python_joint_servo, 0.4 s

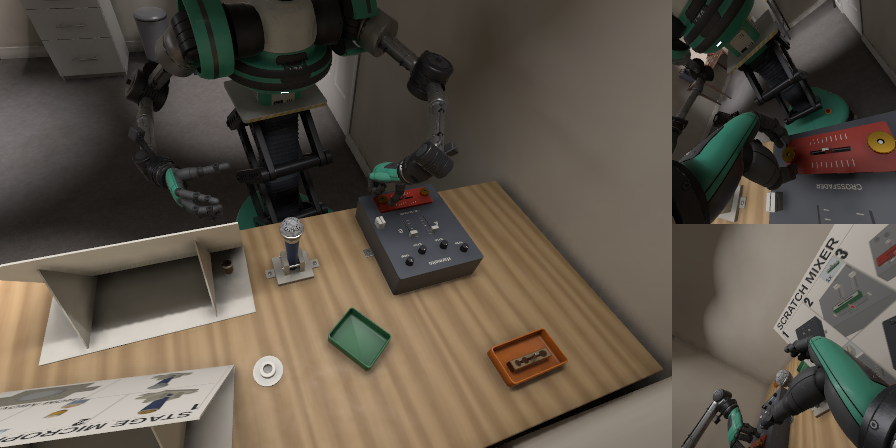R joints -37 26 32 127 142 -32 -4, 393 -299 213, 45 88 16, 89 -46 0, 96, tips 15 -12 123, 21 106 124, 4 106 125, -13 107 122, -28 104 102. L joints 87 20 -82 62 109 -109 -122, 493 86 107, 1 -1 -100, 98 20 0, 33, tips 15 -23 124, 24 -70 125, 6 -71 125, -10 -40 63, -22 -40 57. Torso joints 219. Base. Camera 978 -385 744, -54 37 -76, 48 87 8
right.servo_j([-0.643, 0.456, 0.561, 2.224, 2.470, -0.561, -0.062])
right.gripper.move(0.096)
right.move_thumb(0.015, -0.012, 0.123)
right.move_index(0.021, 0.106, 0.124)
right.move_middle(0.004, 0.106, 0.125)
right.move_ring(-0.013, 0.107, 0.122)
right.move_little(-0.028, 0.104, 0.102)
left.servo_j([1.512, 0.343, -1.425, 1.084, 1.900, -1.900, -2.132])
left.gripper.move(0.033)
left.move_thumb(0.015, -0.023, 0.124)
left.move_index(0.024, -0.070, 0.125)
left.move_middle(0.006, -0.071, 0.125)
left.move_ring(-0.010, -0.040, 0.063)
left.move_little(-0.022, -0.040, 0.057)
torso.move(0.219)
base.move(0.000, 0.000, 0.000)

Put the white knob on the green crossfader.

right.servo_j([-0.644, 0.457, 0.562, 2.225, 2.470, -0.560, -0.061])
left.servo_j([1.553, 0.365, -1.412, 1.084, 1.976, -1.845, -1.963])
left.move_index(0.024, -0.071, 0.125)
left.move_middle(0.006, -0.072, 0.125)
left.move_ring(-0.010, -0.040, 0.065)
left.move_little(-0.022, -0.040, 0.058)
